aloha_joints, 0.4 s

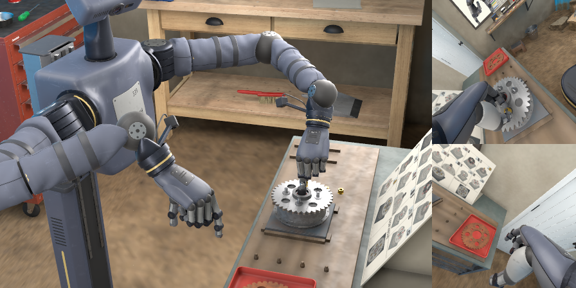R joints 119 81 -100 127 78 -77 48, 460 -323 1103, 0 0 -100, 100 0 0, 56, tips 15 -1 125, 15 95 126, 6 44 74, -10 40 65, -22 39 59. L joints 89 43 -93 91 115 -58 -46, 543 119 970, 0 1 -100, -9 100 1, 1, tips 17 -36 124, 16 -59 125, 7 -44 63, -10 -42 56, -22 -41 51. Torso joints 693. Base. Camera 939 -1207 1826, -38 79 -48, 91 42 -4
[1.553, 0.755, -1.630, 1.580, 1.999, -1.015, -0.797, 0.01, 0.017, -0.036, 0.124, 0.016, -0.059, 0.125, 0.007, -0.044, 0.063, -0.010, -0.042, 0.056, -0.022, -0.041, 0.051, 2.085, 1.406, -1.748, 2.213, 1.361, -1.337, 0.834, 0.58, 0.015, -0.001, 0.125, 0.015, 0.095, 0.126, 0.006, 0.044, 0.074, -0.010, 0.040, 0.065, -0.022, 0.039, 0.059, 0.693, 0.000, 0.000, 0.000]

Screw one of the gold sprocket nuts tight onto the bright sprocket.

[1.490, 0.537, -1.518, 1.226, 2.148, -1.520, -1.525, 0.00, 0.016, -0.049, 0.120, 0.018, -0.048, 0.121, 0.007, -0.045, 0.063, -0.010, -0.044, 0.055, -0.022, -0.041, 0.051, 2.086, 1.409, -1.748, 2.216, 1.361, -1.338, 0.835, 0.59, 0.015, -0.001, 0.125, 0.015, 0.096, 0.126, 0.006, 0.044, 0.073, -0.010, 0.040, 0.066, -0.021, 0.038, 0.059, 0.693, 0.000, 0.000, 0.000]
